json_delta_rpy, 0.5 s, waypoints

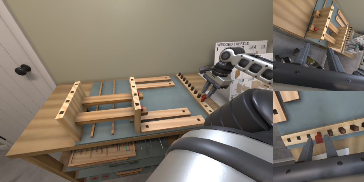R 164 -617 94, 4 4 -100, 84 -54 1, 28. L 436 162 326, 13 -68 -72, -33 -72 62, 44. Base. Camera 104 -56 460, 57 -51 -64, -66 -75 0

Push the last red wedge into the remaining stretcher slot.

{"right": {"position": {"x": 0.7, "y": -0.9, "z": -19.4}, "rotation": {"roll": 0.3, "pitch": 0.4, "yaw": -0.5}}, "left": {"position": {"x": 0.0, "y": 0.2, "z": 0.3}}}
